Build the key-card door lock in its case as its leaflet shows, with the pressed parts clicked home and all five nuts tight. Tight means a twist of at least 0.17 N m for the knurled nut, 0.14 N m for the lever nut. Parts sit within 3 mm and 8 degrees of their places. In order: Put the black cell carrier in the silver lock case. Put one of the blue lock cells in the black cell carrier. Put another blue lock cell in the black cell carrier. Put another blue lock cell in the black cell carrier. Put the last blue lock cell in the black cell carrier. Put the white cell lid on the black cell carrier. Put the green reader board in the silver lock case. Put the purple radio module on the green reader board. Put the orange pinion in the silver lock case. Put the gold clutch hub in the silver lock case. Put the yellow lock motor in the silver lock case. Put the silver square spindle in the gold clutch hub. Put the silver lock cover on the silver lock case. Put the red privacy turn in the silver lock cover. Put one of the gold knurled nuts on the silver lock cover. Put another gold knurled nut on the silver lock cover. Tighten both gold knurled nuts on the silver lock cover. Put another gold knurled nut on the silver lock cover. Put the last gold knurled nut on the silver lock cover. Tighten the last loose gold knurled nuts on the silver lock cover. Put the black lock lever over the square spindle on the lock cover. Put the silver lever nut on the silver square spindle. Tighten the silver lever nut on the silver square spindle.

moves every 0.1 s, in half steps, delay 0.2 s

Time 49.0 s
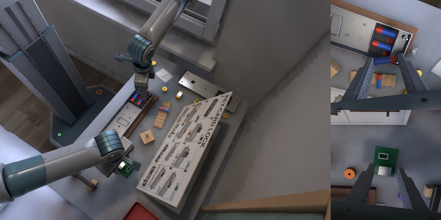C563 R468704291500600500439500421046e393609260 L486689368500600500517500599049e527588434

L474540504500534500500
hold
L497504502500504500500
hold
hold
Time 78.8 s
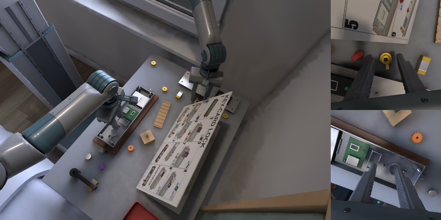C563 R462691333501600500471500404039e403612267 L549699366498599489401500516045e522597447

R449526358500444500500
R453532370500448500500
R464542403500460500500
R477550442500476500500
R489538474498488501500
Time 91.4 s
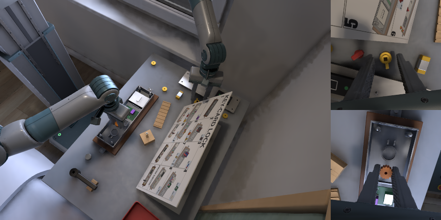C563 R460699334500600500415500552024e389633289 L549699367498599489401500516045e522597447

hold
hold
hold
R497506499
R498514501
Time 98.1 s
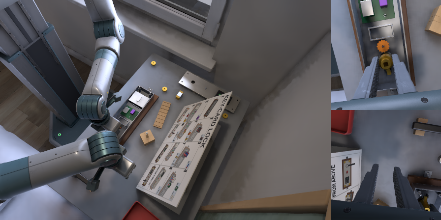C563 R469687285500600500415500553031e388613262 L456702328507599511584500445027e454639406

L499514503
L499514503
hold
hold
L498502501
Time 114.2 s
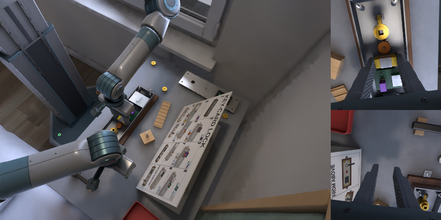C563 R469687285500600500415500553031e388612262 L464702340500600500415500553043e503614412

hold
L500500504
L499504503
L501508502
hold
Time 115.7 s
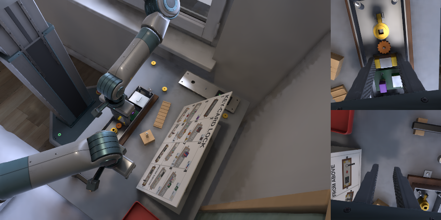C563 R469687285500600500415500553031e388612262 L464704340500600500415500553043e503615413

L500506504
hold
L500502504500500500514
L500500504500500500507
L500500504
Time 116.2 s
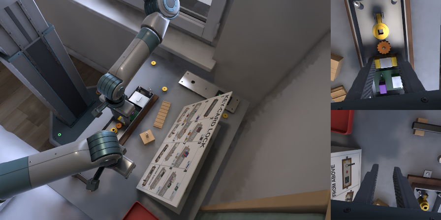C563 R469687285500600500415500553031e388612262 L464704341500600500415500553043e503615413

hold
hold
L498496501
L498488501
L498458501
L501426502500500500504
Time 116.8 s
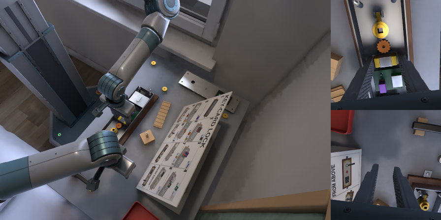C563 R469687285500600500415500553031e388612262 L464705341500600500415500553050e503615413

L508394505500506500500
L519384509500518500504e554440496
L556408525502550499500
R501496506500498500503 L596442541502584499506
R516490528500480500500 L624474552503606501500
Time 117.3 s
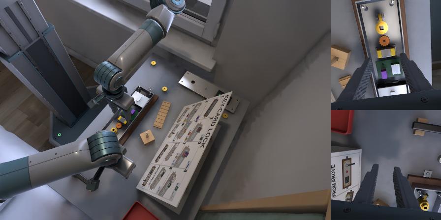C563 R469687285500600500415500553031e388612262 L465689341500600499417500556058e509609413

R533484555500458500494 L635490555501612502507
R552486588500432500500 L636496557501612502500e566400556
R564492613500412500494 L637496556500608500508e557402553
R574498630500398500500 L640496557500600500500e547410551
R579498637500392500500 L646498558500592500507
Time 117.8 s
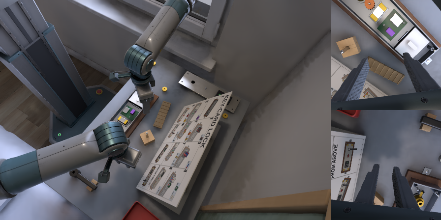C563 R474686293500600500406500533028e395612264 L490682351500600500476500597071e526588423

R568506620500404500500 L649498560500578500500
R552514592502426499500 L652496561500564500507
R531516556502454499500e546502538 L652496561500548500500
R514508527 L651496559500532500508
L649498560500518500500
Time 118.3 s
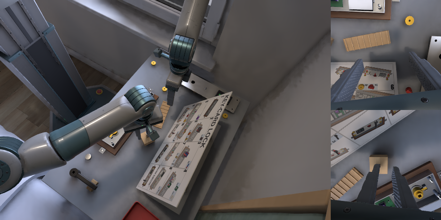C563 R490687319499600500407499462026e418610275 L523682364500600500541500591093e534572436

L651498559499508498506
L646506558
L636518554
L602544542e492530475
L558570524e486550460
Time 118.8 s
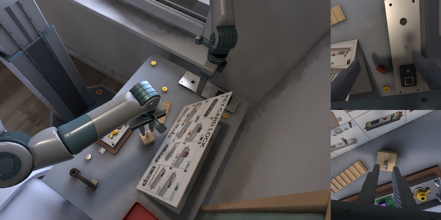C563 R492688322499600500411500454026e420611277 L556682376499600500554501584107e535568445

L521582508
L503582501
L496560500
hold
hold
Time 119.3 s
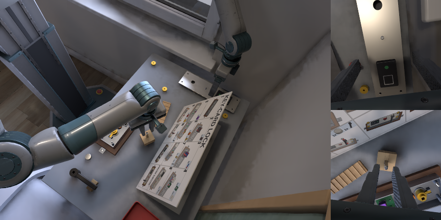C563 R492688322500600500411500454026e420611277 L570696382499600500554501584107e532578440

hold
hold
L497498499
hold
R496500498
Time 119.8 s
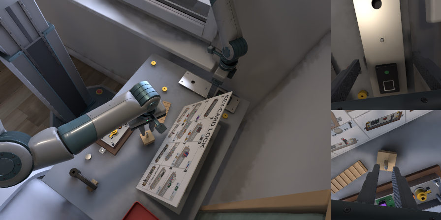C563 R492688322500600500411500454026e420611277 L570700382500600500554500584107e530581438

hold
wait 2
R497520502499498498496
R495544503
R495560503
R496558500500500500500
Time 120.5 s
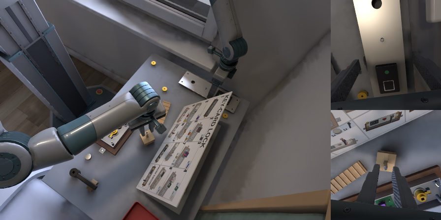C563 R492689322500600500411500454022e420611277 L570700382500600500554500584107e530581438

R498542501
R500524500
R498510501
R497502499500500500478
hold
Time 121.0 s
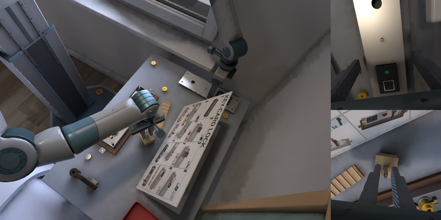C563 R491700323500600500412500453022e419614281 L570700382500600500554500584107e530581438

hold
hold
hold
hold
R498492501
R497466499
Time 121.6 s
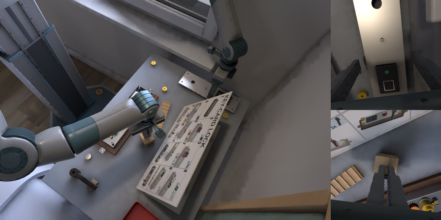C563 R491700322499600500412500453007e419615281 L570700382500600500554500584107e530581438

R496434500
R484408500500494500500
R465400504500486500500e491472461
R422426509500468500500e464482451
R378456518500450500500e439490448
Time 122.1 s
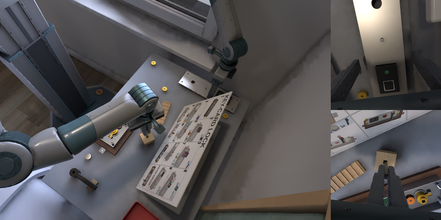C563 R490689323500600500413500451007e419612277 L570700382500600500554500584107e530581438

R347484520501438502500e424494445
R342498523501436502500e422496451
R371518518501448502500e437502468
R410534513499464503500
R453532507499480503500
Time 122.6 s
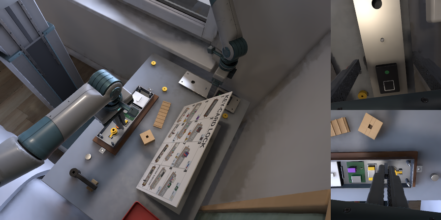C563 R464682327501600500437501422007e406609266 L570700382500600500554500584107e530581438

hold
hold
hold
hold
R497506499
R499512498500498500500
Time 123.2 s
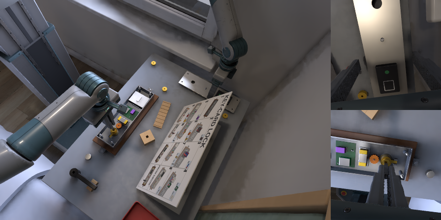C563 R456687328500600500447500415007e401610264 L570700382500600500554500584107e530581438

R499512498
R500508500
R498510501
R498514501
hold
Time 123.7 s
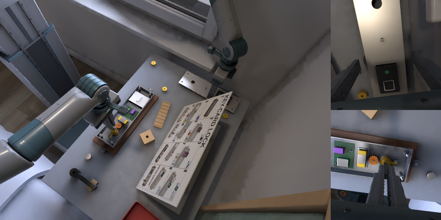C563 R456689328500600500448500415007e400611264 L570700382500600500554500584107e530581438

hold
R497500499
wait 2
R498512501 L496524498500500500497
R498524501 L494546497500502500500
R498534501 L494548497500502500507
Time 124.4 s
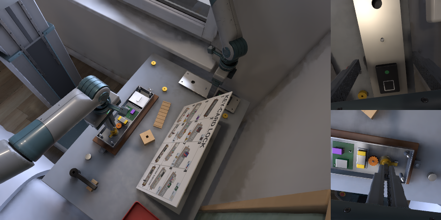C563 R456691328500600500448500415007e400611265 L570700382500600500554500584107e530581438

R498532501 L497528499
R498522501 L498510501
R498510501500498500514 L498500501501500497478
R498502501500498500507 L498498501
L498498501500500500500
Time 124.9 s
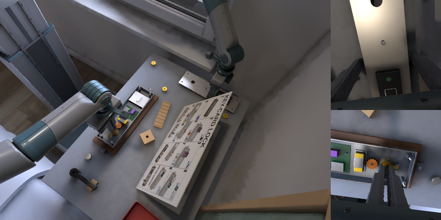C563 R456697328500600500448500415007e399613267 L570708382499600500554500584104e528587434

hold
hold
R497494499
R497488499 L496492500500498500490
R498462501 L484464496500494500500e514472512
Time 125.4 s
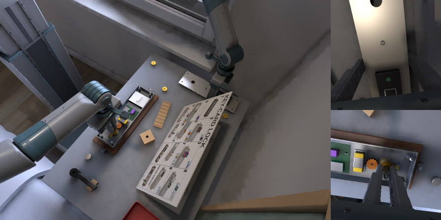C563 R456697328500600500449500414014e400613267 L570708382500600500554500584090e527587434

R496436500 L466430490500486500500e525444531
R477414497 L434404479500470500500e531426544
R453410495 L399396471500456500500e528428544
R416440491 L374394463500444500500e523434535
R392480490 L363394460501440502500e518444522
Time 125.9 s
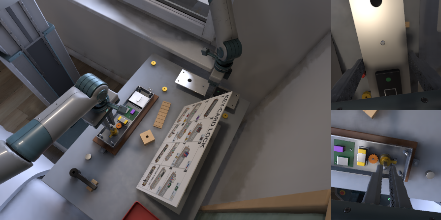C563 R454686327500600500449500414014e400610264 L563697379500600500544500590090e531579439

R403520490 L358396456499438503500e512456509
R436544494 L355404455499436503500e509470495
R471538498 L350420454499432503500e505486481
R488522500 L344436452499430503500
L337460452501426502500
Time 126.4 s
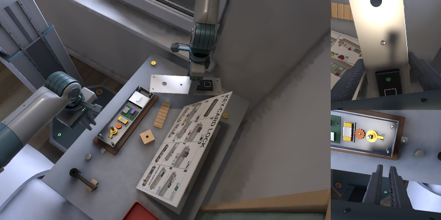C563 R437685326500600500449500414014e387608258 L533676371501600500499500600090e535567445

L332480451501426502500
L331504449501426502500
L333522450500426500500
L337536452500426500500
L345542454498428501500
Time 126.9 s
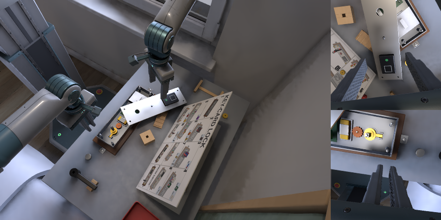C563 R436687326500600500449500414014e386609259 L498671360500600500446500584080e533574434

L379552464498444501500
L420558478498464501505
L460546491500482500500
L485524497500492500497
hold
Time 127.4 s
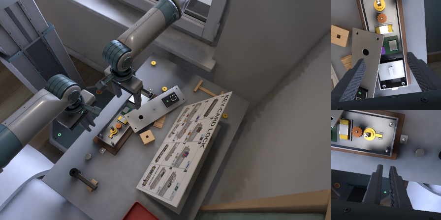C563 R436687325500600500449500414014e386609259 L471682352500600500416500554085e521594418

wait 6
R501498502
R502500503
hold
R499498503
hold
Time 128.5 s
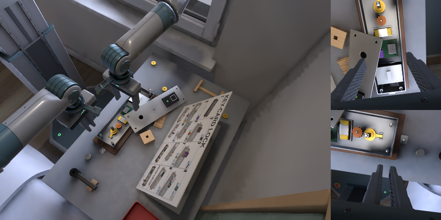C563 R436687326500600500449500414014e386609259 L471683351500600500415500552082e519597417

hold
R488490479500500500503 L530506508501510509505e517478518
R476482451500500500509 L564514514502518515511
R460482412 L596520520504524523500
R447490387500500500505 L604522522505528525505
R440496371 L611522523508530525500
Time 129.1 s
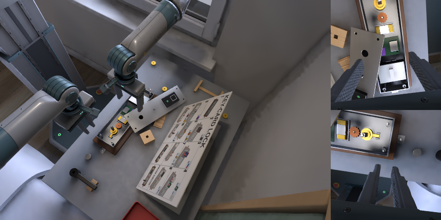C563 R435686322500600500449500414023e384607256 L475685352496600501418496557093e522594420

R440498371 L611522523508530525506
R450506395 L612524525510530524500
R465514425 L601532526509528523500
R481514460 L573544525507522517500
R491508484500502500505 L537554523504514511500
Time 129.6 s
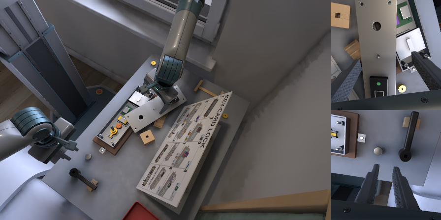C563 R423685296500600500449500414028e363591244 L499690357478597511434477572104e526588425

L512542516
R499498503500500500497 L501522509500502500504
hold
L499500503501500497497
hold
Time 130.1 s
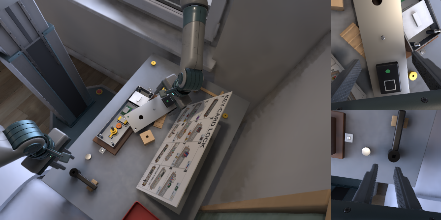C563 R421687291500600500448500414033e358588243 L508699360471594517445469577108e524592422

hold
hold
hold
L494516506497500499495
L489530509496500498500
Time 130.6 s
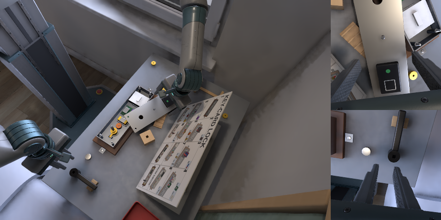C563 R421687291500600500449500414030e359588243 L509699360472594517444469577105e524592422

L488532512
L492522507
hold
L497504502500500500482
hold
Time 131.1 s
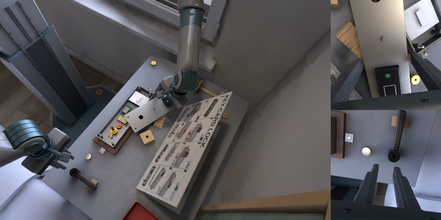C563 R421687291500600500449500414030e359588243 L507704362473595516444471578100e522595423

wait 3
L499502503500500500490
hold
hold
L499484503
L500466500499500498500e515476505
L495446496497498495500
L487434494494496490500
L470428492491492484500
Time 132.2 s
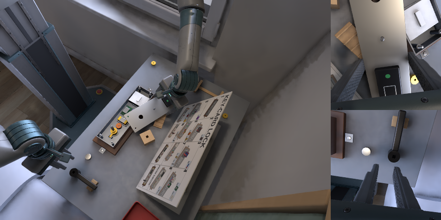C563 R421687291500600500449500414030e359588243 L507703362473595516444471577090e523594423

L459426489487488478500
L445432489486484476500
L434440486489480477500
L418456483492476482500
L404472480494474485500
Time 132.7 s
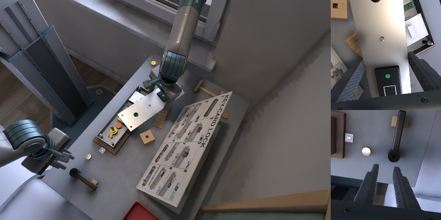C563 R421687291500600500448500414030e359588243 L501688359486599507435485575090e528586430

L396486480496472489500
L396494480497470490500
L409498484499474494500
L427500487499480494500
L456500493499488498500
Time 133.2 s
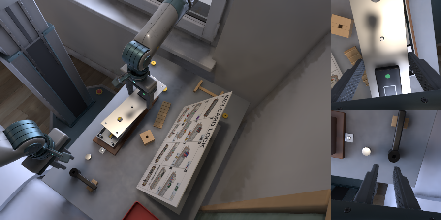C563 R421687291500600500448500414030e359588243 L481683355498600501420498561090e524591424

hold
hold
R499498503
hold
L498498501e501494495
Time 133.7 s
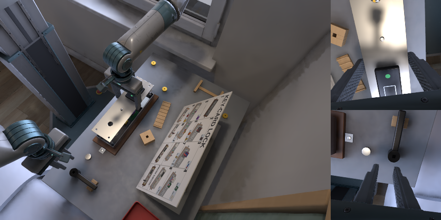C563 R421687291500600500449500414030e359588243 L472683353500600500415499553090e520597420

L499510503e498500497
L499522503e494506497
L500536504e488516500
L499542503e488518500
L499544503
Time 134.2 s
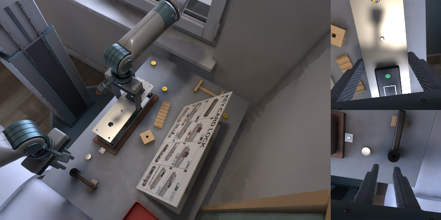C563 R421687291500600500448500414030e359588243 L472685353499600501415499553090e520597419

L499542503
L499532503
L501522502499500498500
L499516503
L499514503
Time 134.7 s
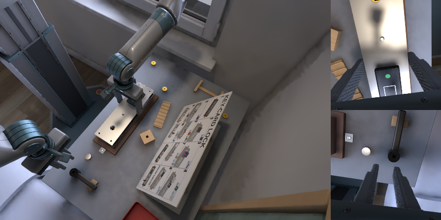C563 R421687291500600500449500414030e359588243 L472695353499600501415499553090e517601420

L499508503
hold
hold
hold
L499502503
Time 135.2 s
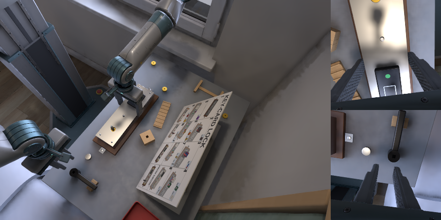C563 R421687291500600500449500414030e359588243 L472698353500600500415500553090e516603420

L499508503
hold
hold
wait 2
L499500503500500500514
L499500503500500500506
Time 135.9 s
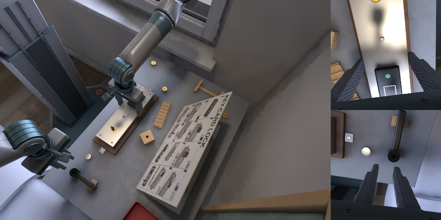C563 R421687291500600500449500414030e359588243 L472700353500600500415500553090e515603420

hold
hold
L498496501
L498494501
L508476502503490498500
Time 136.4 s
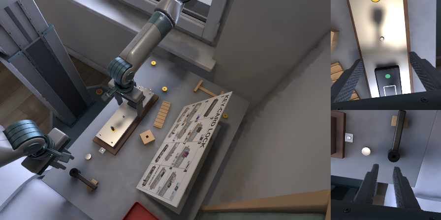C563 R421687291500600500449500414030e359588243 L472700353500600500415500553096e515603420

L528448504510470494500
L551422507515452494503
L568404509518444494500
L582410510512452497486
L600430508502470499500e541444534
